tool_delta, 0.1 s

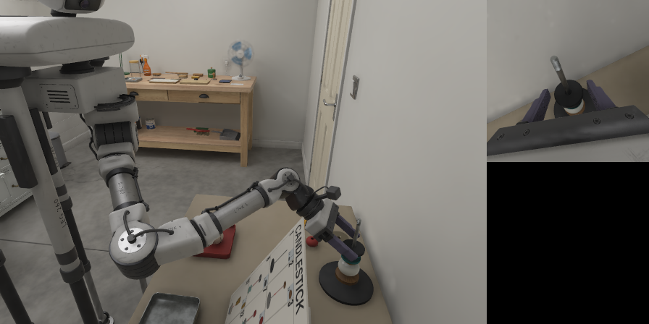R 268 486 533, 75 57 -34, -41 -1 -91, 70. Base. Camera 617, 0 44 90, 100 0 0

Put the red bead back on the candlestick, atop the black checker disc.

R489498473500500500487 B500500500
